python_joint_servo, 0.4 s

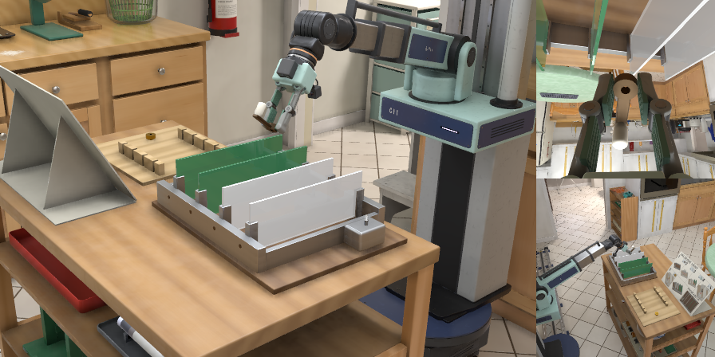R joints -13 104 95 95 2 -65 -4, 803 180 205, 61 18 -77, -28 96 0, 23. Torso joints 588. Base. Camera 1710 1287 688, -58 -72 -39, -78 62 1
arm.servo_j([-0.224, 1.824, 0.095, 0.095, 0.042, -1.134, -0.063])
arm.gripper.move(0.023)
torso.move(0.588)
base.move(0.000, 0.000, 0.000)

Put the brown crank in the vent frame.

arm.servo_j([-0.401, 1.843, 0.153, 0.153, 0.008, -1.597, 0.310])
arm.gripper.move(0.000)
